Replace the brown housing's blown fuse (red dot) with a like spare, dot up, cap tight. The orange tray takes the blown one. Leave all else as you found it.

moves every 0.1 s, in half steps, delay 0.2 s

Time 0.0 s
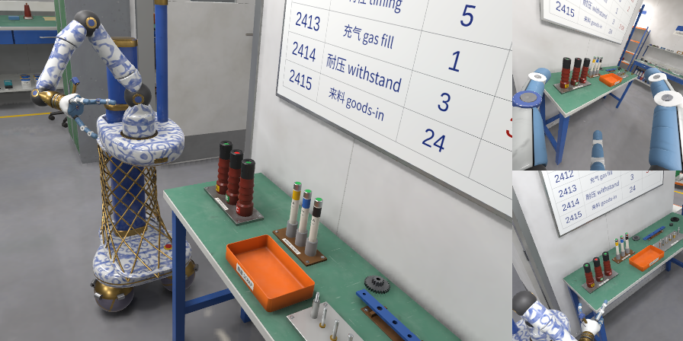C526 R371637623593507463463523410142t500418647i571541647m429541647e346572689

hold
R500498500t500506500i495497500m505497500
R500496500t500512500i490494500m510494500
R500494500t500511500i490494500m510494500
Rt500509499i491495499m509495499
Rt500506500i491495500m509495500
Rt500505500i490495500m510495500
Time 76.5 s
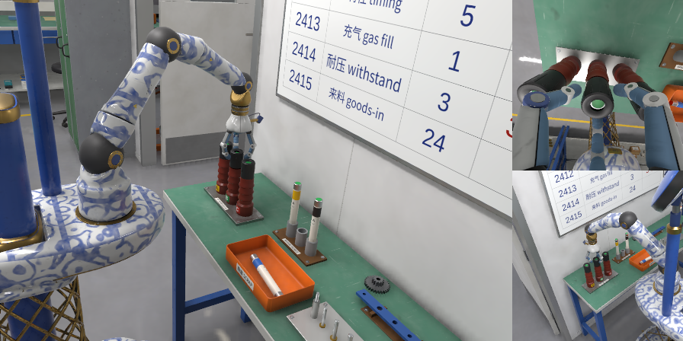C526 R497659609500600500524500403055t500464646i531517646m469518646e443561559

R500498500500394502500
R500500500500394500500
R500500500500394500500
R498500500500394502500
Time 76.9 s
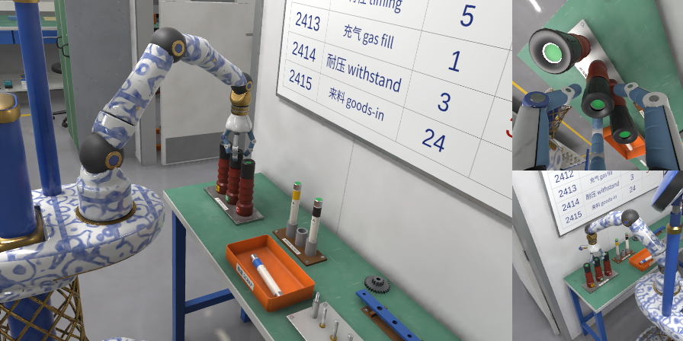C526 R497659609500600500586500449055t500464646i531517646m469518646e446561556

R500500500500394502500
R500500498500394500500
R500498500500394500500
R500498500500394502500
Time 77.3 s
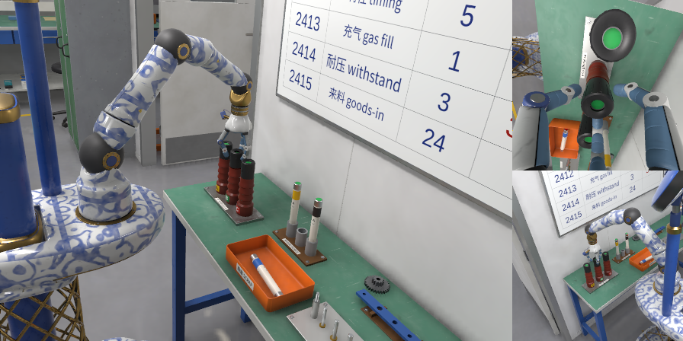C526 R497659609500600500596500527055t500464646i531517646m469518646e450561552

R500500500500394502500
R500500500500392500500
R500500500500392500500
R500500500500394500500
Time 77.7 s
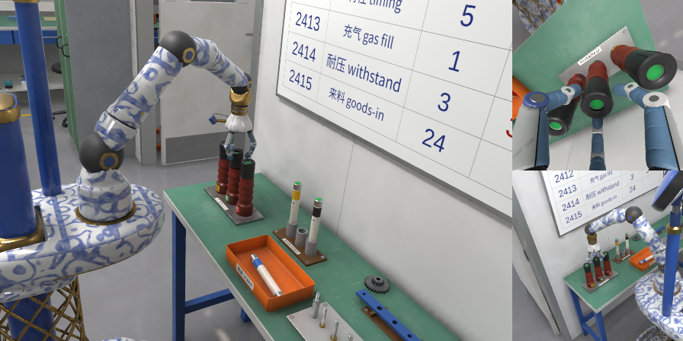C526 R497659609500600500548500588055t500464646i531517646m469518646e454561549

R500500500500394502500
R500500500500394502500
R500500500500394500500
R500500500500394500500
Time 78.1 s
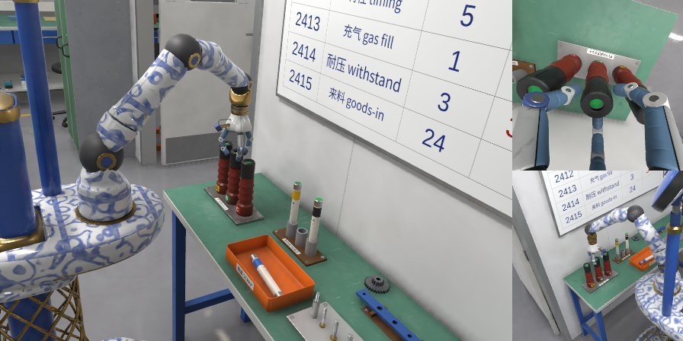C526 R497659609500600500469500595055t500464646i531517646m469518646e458562545

R500498500500394500500
R500500500500394500500
R500500500500394500500e527516480
R500500500500394500500
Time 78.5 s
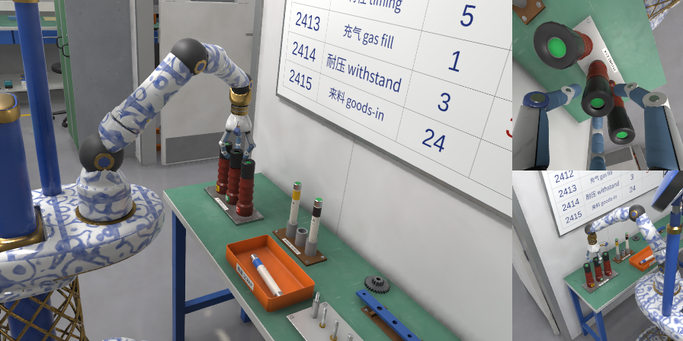C526 R497659609500600500410500544055t500464646i531517646m469518646e462564542

R500500498500394500500
R498500500500394500500t500502500i498499500m502499500
R500500500498394502500t500504500i496498500m504498500
R500500500498400502500
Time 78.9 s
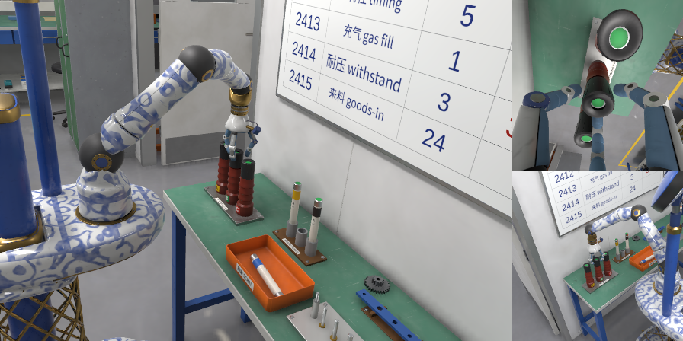C526 R497659609500600500406500467055t500464646i531517646m469518646e468567538

R500500500500438500500t500504500i496498500m504498500
Rt500504500i496498500m504498500
Ri501500500m504498500
R500500500500500500500t500499500m504498500
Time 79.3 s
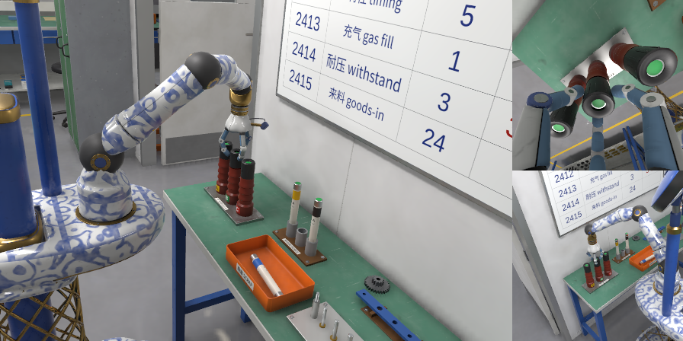C526 R497659609500600500439500421046t500469646i527516646m474515646e472571536

Rt500509497i487492495m512493495
R500500500500508500500t500520492i473484486m524486487
R500500500500544500500t500528486i465479478m533480478
R500498500500582500500t500527487i466480479
R500498500500600500500
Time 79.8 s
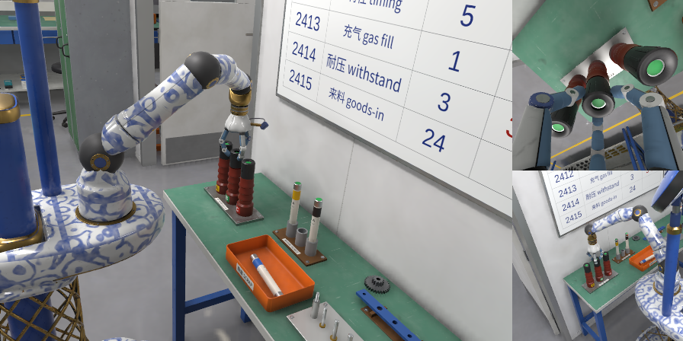C526 R497659609500600500438500422041t500472646i526515646m476514646e472571536

R500498500500602500500
R500498500500602498500i466482480
R500498498500604498500
R500498498500604500500
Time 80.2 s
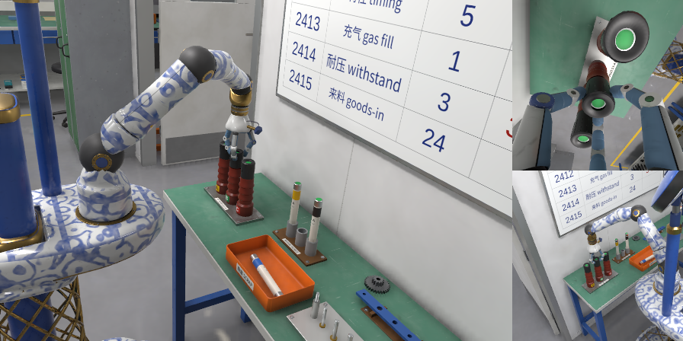C526 R497659609500600500402499478040t500472645i526514646m477514645e468568539

R498498498500602500500
R498498500500602498500
R498498500500604498500
R498498500500604500500
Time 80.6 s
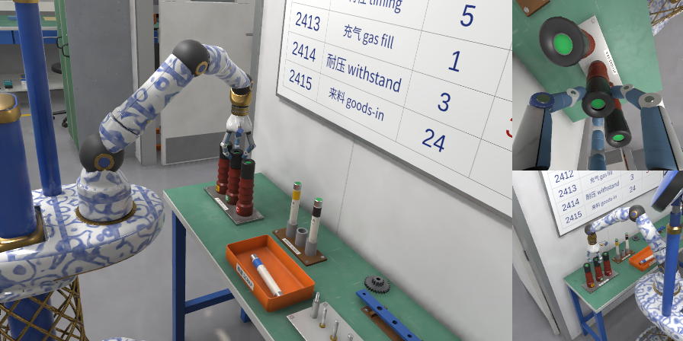C526 R497659609500600500415500553040t500472645i525514646m477514646e463565542

R498498500500602500500
R498498500500602498500
R498498500500604498500e485494511
R498498500500604500500
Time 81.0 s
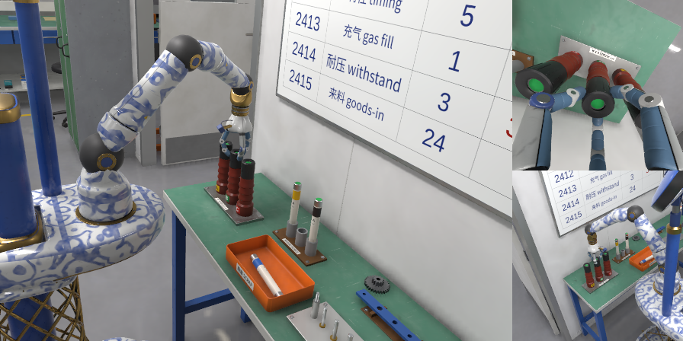C526 R497659609500600500477500597040t500472645i525514646m477513646e458563546

R498498500500602500500
R498498502500602498500
R498498502500602498500
R498498502500602500500
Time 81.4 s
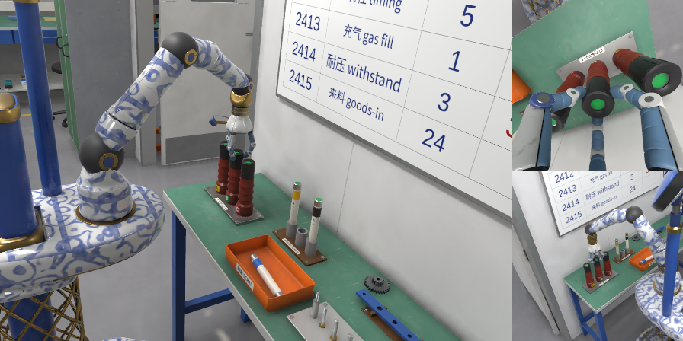C526 R497659608499600500552500586040t500472645i525514646m477513646e455562548

R498498502500604500500
R498498502500604498500
R498498502500602498500
R500498502500602500500
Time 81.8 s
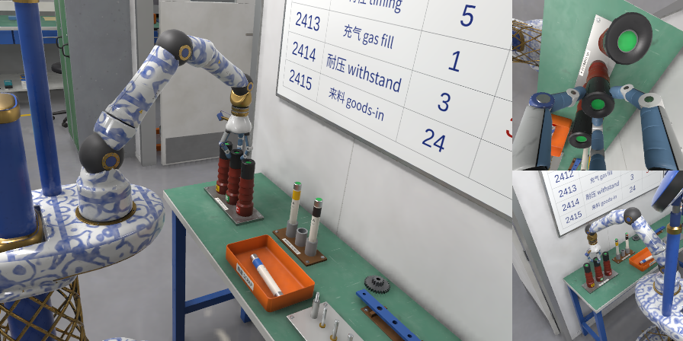C526 R497659608499600500597501525040t500472645i525514646m476513646e451561552

R500500502500604500500m531480479
R500500502498604498500
R500498502498602500500
R500498500500602500500
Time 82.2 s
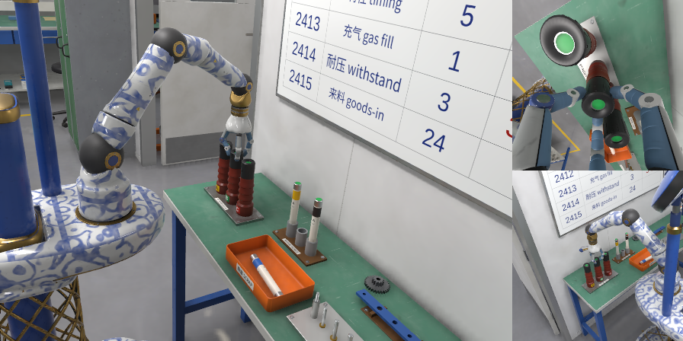C526 R497660608500600500587500450040t500472645i525515646m476513646e447561555

R500500500500604498500
R500500500498604498500
R502498500500602500500
R502500500500602500500
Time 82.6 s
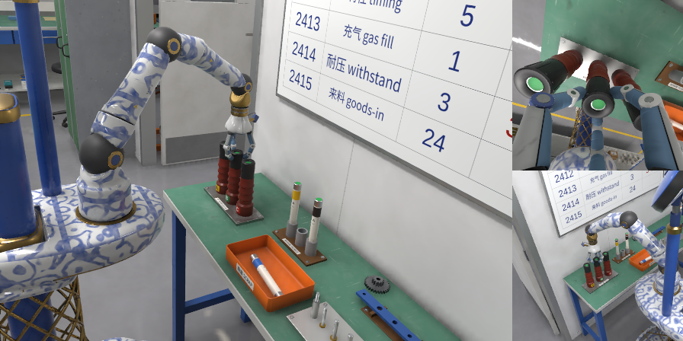C526 R497660609500600500527500404040t500472645i525515646m476513646e443561559

R500500500500600500500
R502498500498588500500
R502500498498574500500e482508521
R502500496498566500500e461520541
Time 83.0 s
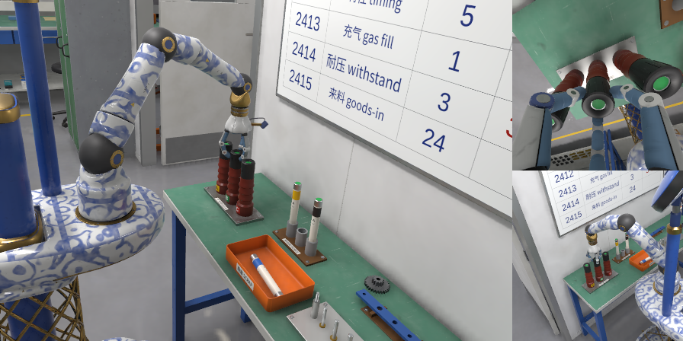C526 R497660609500600500461500408040t500472645i525514646m477514646e439562563

R502498498500544500500i465485480m528476479e461522541
Ri463489480m526473479
Ri461492480m523471480
hold
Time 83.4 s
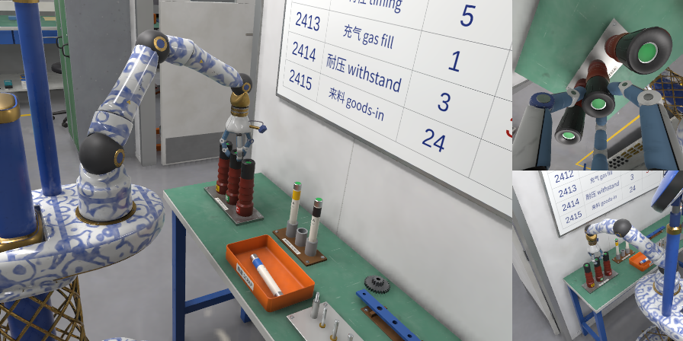C526 R497660609500600500419500441040t500473645i529508645m482519645e433566570

Rt500523489i465494484m524476481
R502498496500500500500t500510497i485496496m510490495
R502496496500494500500t500499500i500499500m500500501
R502496496500486500500t500499500i501500500m499500500
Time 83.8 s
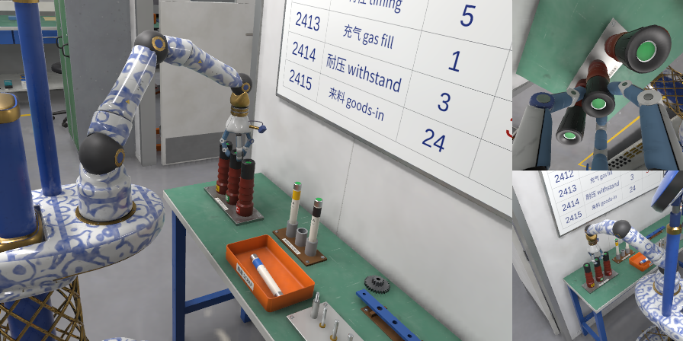C526 R497660609500600500419500441040t500472645i529508646m482519645e432566570

R504496496500480500500t500501499i499499499m501499499
R502488498500478500500t500501500i500500499m501499499
R500478498500478500500t500498500i502501500m501501499
R500466498500474500500t500490500i507507500m492503499
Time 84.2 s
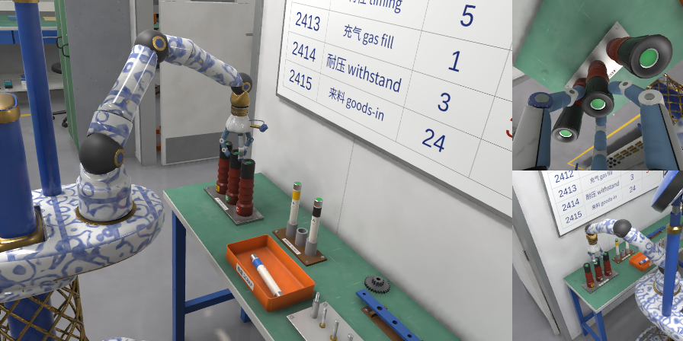C526 R497659609500600500426500433044t500470646i530509646m477520646e433565569

R500458498500470500500t500495500i500505500m495499499
R496456496502468498500t500493501i503507501m490500500
R491456493504468494500t500491501i505508501m489502501
R489462491509472485500t500486501i511510501m486505501
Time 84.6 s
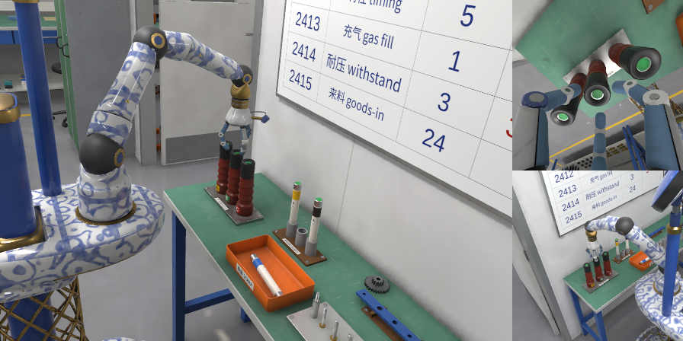C526 R497651608501600501441501419055t500464646i533514646m472521646e432562566

R489470489515478479500t500483500i514511500m484507500
R489474487516482477500t500482500i516511500m483508500
R487472487516482477500t500487500i513508500m486507500
R485470485516482475500
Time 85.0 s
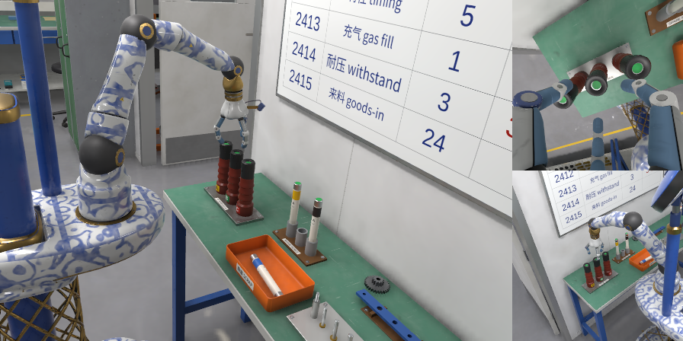C526 R495645607510599508458511410080t500450647i542523647m459524647e427554557

R485470485518480475500
R485472485518480475500
R487472485516482477500
R487472485516482477500
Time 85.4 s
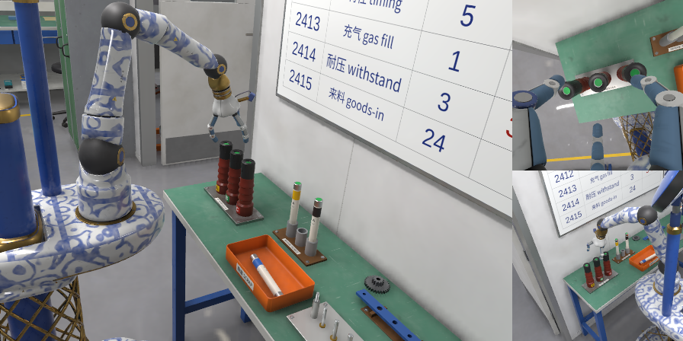C526 R493637604528593526477532408109t500438647i554531647m446531647e420546542

R487472485516482477500
R489478489515484481500
R491484493511488485500
R496492496
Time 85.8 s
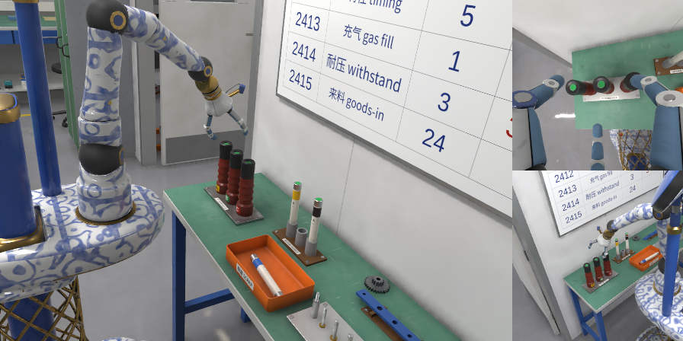C526 R490631601539582541496546411109t500438647i554531647m446531647e417541524

hold
R500498500500500500500
hold
R500500500
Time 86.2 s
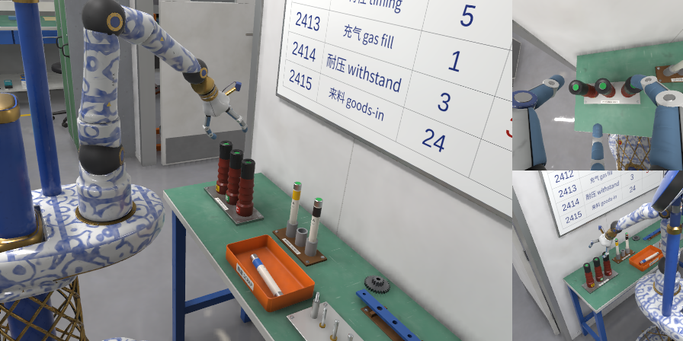C526 R489629600541579545502549413109t500438647i554531647m446531647e417541518

hold
hold
hold
hold
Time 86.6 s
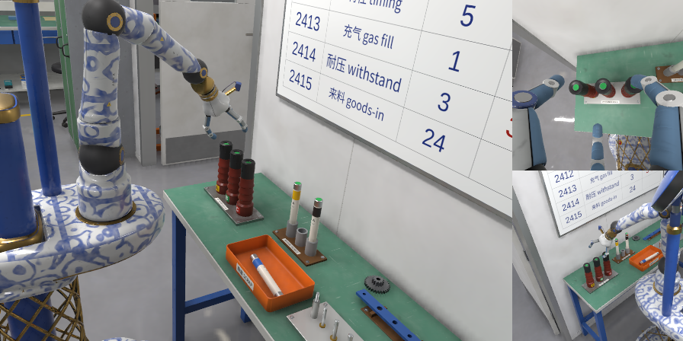C526 R489629601541579545502549413109t500438647i554531647m446531647e417541518

hold
hold
hold
hold
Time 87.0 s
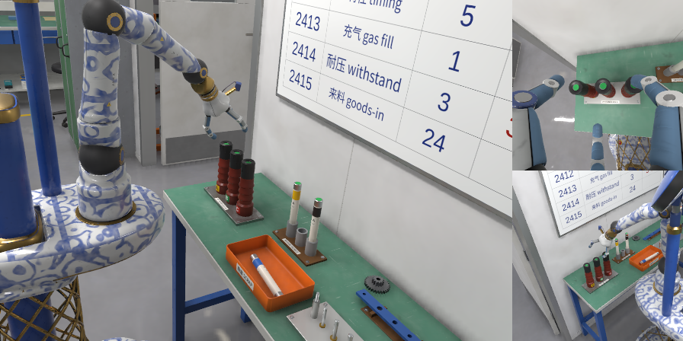C526 R489629601541579545502549413109t500438647i554531647m446531647e417541518

hold
hold
hold
hold
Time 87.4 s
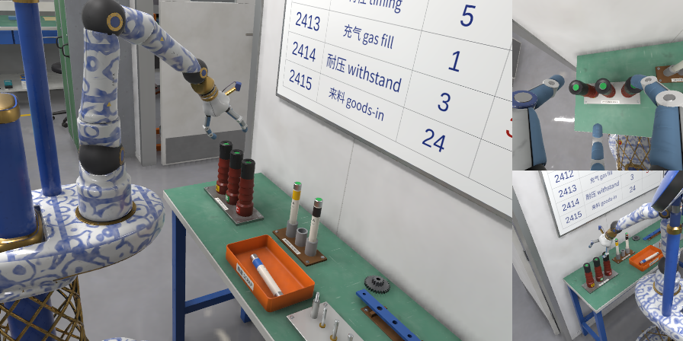C526 R489629601541579545502549413109t500438647i554531647m446531647e417541518

done
